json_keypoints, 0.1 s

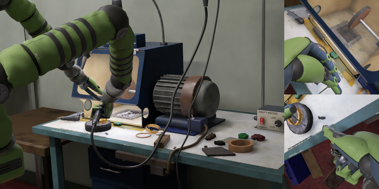R 671 45 128, -30 91 -28, 48 -11 -87, 0, tips 73 113 91, 22 34 57, 5 35 55. L 815 48 162, 47 -59 -65, -49 -79 37, 12, tips 15 -24 147, 22 -45 144, 6 -58 144. Camera -623 -1242 565, 78 60 -20, 60 -80 -4
{"right": {"points": [707.2, -64.0, 161.6, 666.5, 46.6, 136.9, 676.1, 44.4, 119.4], "thumb": [72.7, 112.5, 90.9], "index": [22.1, 33.9, 57.0], "middle": [5.2, 35.4, 54.8]}, "left": {"points": [758.4, 119.7, 240.0, 807.4, 35.7, 167.9, 823.1, 61.0, 156.2], "thumb": [14.7, -24.5, 146.6], "index": [22.4, -45.0, 143.7], "middle": [5.8, -57.8, 143.8]}}

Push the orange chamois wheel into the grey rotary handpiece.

{"right": {"points": [723.0, -47.3, 139.1, 682.8, 63.4, 113.7, 692.4, 61.0, 96.3], "thumb": [73.4, 112.0, 91.2], "index": [22.4, 41.6, 56.2], "middle": [5.2, 37.1, 53.4]}, "left": {"points": [757.2, 131.2, 238.2, 809.1, 45.4, 170.9, 819.1, 67.5, 156.4], "thumb": [14.8, -27.2, 146.8], "index": [22.5, -44.6, 143.2], "middle": [5.8, -54.6, 142.6]}}
